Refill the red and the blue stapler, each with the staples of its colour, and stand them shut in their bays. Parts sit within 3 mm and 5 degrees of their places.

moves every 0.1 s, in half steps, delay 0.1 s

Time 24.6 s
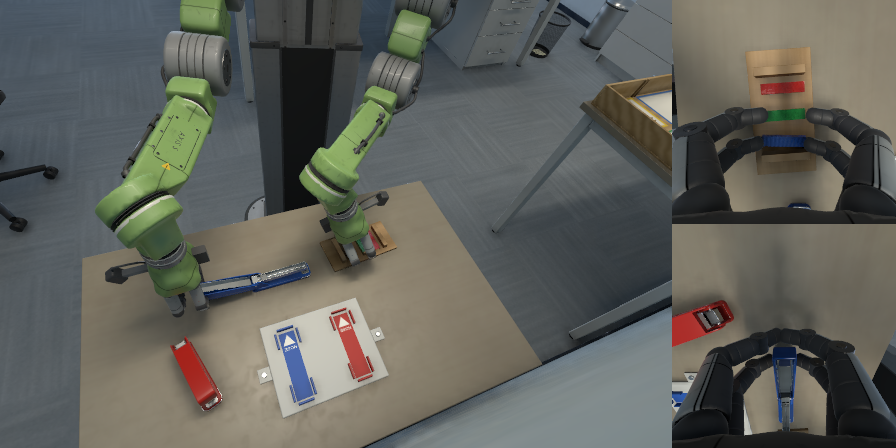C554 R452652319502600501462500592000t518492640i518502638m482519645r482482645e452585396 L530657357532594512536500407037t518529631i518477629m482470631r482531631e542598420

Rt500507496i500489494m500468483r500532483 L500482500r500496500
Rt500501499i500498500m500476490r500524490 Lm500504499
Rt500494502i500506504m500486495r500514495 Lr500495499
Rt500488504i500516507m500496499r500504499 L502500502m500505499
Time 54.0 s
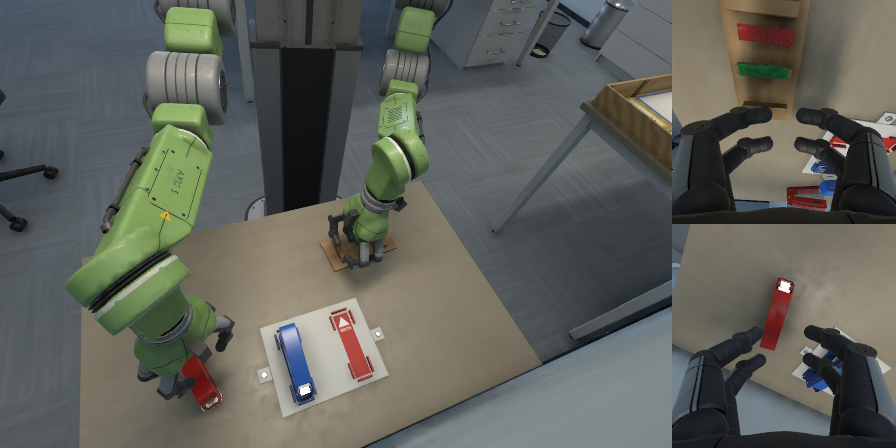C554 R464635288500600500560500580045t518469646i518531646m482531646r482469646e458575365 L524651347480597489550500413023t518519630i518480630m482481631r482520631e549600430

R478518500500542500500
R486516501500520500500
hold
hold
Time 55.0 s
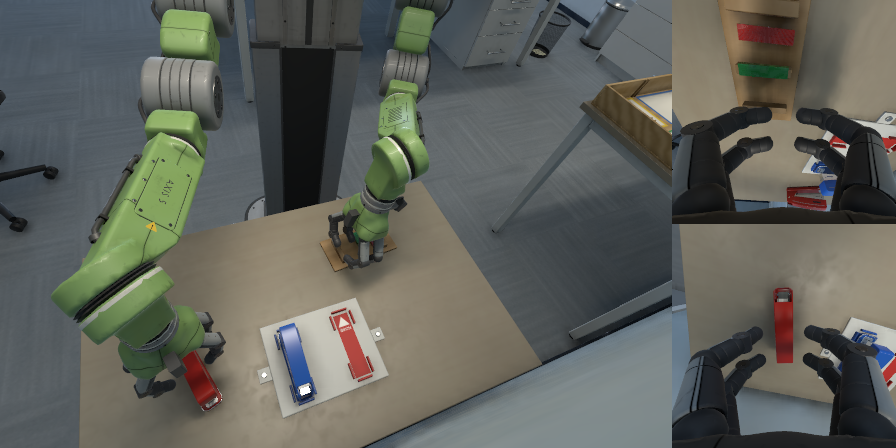C554 R460639287500600500578500562045t518469646i518531646m482531646r482469646e456577364 L524651347480597489550500413023t518519630i518480630m482481631r482520631e549600430

R500546504
R502544504t500505500i500495500m500495500r500506500
R500534502t500506500i500494500m500494500r500506500
R500518500t500506500i500494500m500494500r500506500
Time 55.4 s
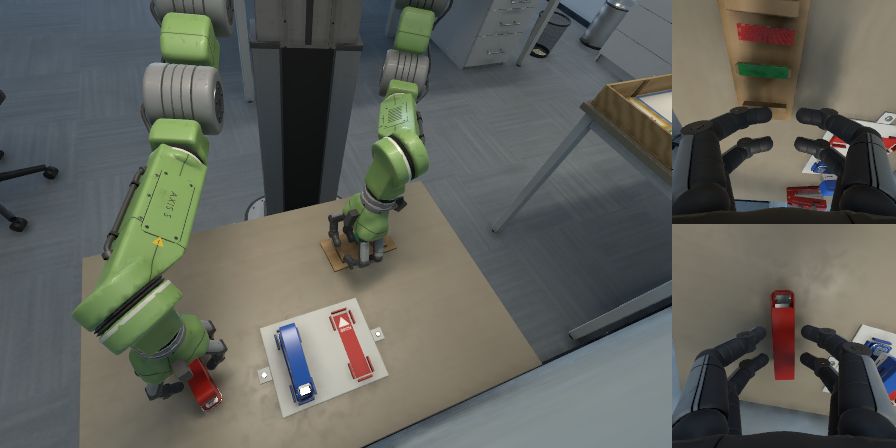C554 R460648288500600501578500562037t518474647i518527647m482527647r482473647e456580364 L524651347480597489550500413023t518519630i518480630m482481631r482520631e549600430

R500508502t500506500i500494500m500494500r500506500
R502502504t500506500i500494500m500494500r500506500
Rt500501500i500499500m500494500r500506500
Rt500508497i500490496m500490496r500511496
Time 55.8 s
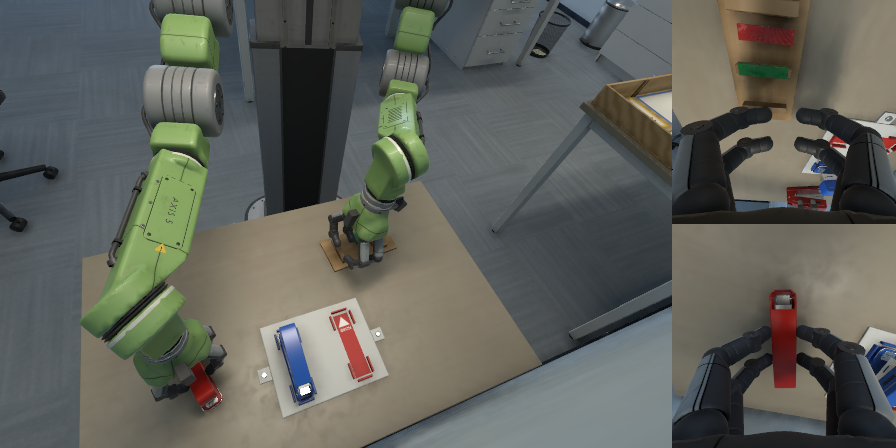C554 R460651287500600500578500562025t518480647i518521647m482521647r482479647e456580364 L524651347480597489550500413023t518519630i518480630m482481631r482520631e549600430

Rt500521491i500471487m500472487r500529486
Rt500532483i500457474m500458474r500543473
Rt500534480i500455470m500455470r500546469
Rt500533481r500545470
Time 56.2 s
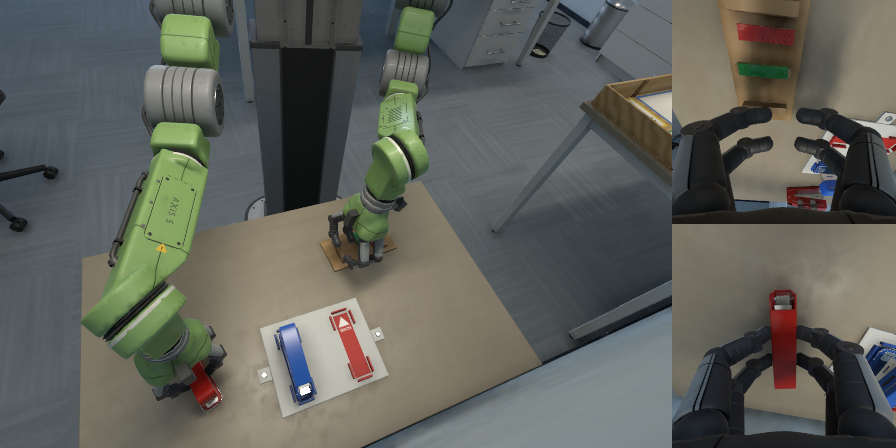C554 R460651287500600500578500562021t518482646i518519646m482519646r482481646e456580364 L524651347480597489550500413023t518519630i518480630m482481631r482520631e549600430

Ri500455471
R500496502r500544471
R502488504
R503478510498496500500
R512464525498480500500
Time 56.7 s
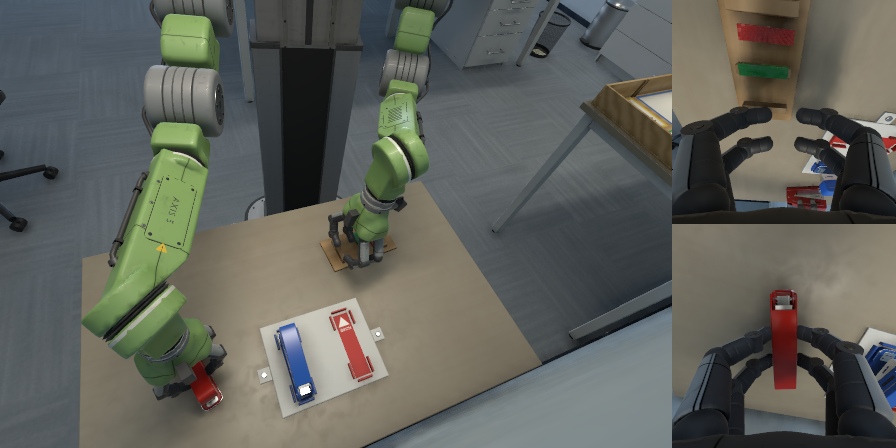C554 R460651288500600500578500562021t518482646i518519646m482519646r482482646e456580364 L524651347480597489550500413023t518519630i518480630m482481631r482520631e549600430

R519456541500464500500
R528456556500448500500
R534462565500436500500
R539470569502432500500
